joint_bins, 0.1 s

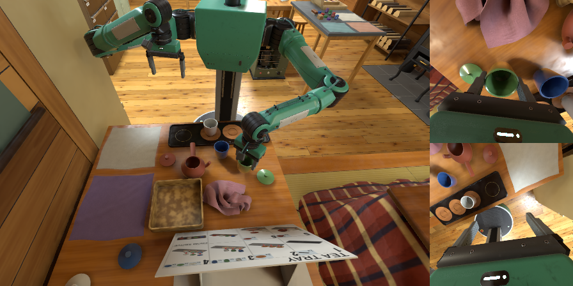R joints 89 44 -60 119 -76 115 -102, 461 -197 313, 0 0 -100, 0 -100 0, 110. L joints 79 31 -83 84 80 -90 22, 663 161 76, -1 0 -100, -50 -86 0, 66. Torso joints 527. Base. Camera 1134 102 725, -64 -10 -76, -17 98 2

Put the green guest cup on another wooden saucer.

128 128 128 128 128 128 128 255 134 128 125 129 133 127 129 146 127 128 128 128
